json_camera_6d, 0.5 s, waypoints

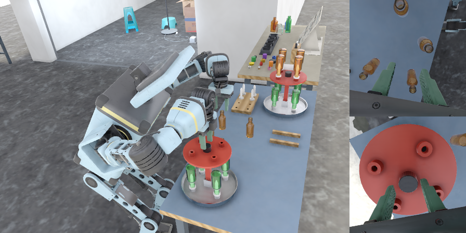R 129 104 1185, 12 83 54, 54 -51 67, 46. L 231 -46 1455, 10 83 54, -87 -19 46, 44. Base. Camera 995, -11 -83 -54
{"right": {"position": [0.129, 0.104, 1.185], "rotation": [-0.833, -0.211, 0.511, 0.540, -0.508, 0.671], "gripper": 0.046}, "left": {"position": [0.231, -0.046, 1.455], "rotation": [-0.483, 0.518, -0.706, -0.869, -0.187, 0.458], "gripper": 0.044}, "base": [0.000, 0.000, 0.000]}

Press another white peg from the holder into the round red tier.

{"right": {"position": [0.127, 0.098, 1.182], "rotation": [-0.834, -0.211, 0.510, 0.539, -0.506, 0.673], "gripper": 0.046}, "left": {"position": [0.231, -0.046, 1.455], "rotation": [-0.481, 0.518, -0.707, -0.871, -0.188, 0.455], "gripper": 0.044}, "base": [0.000, 0.000, 0.000]}
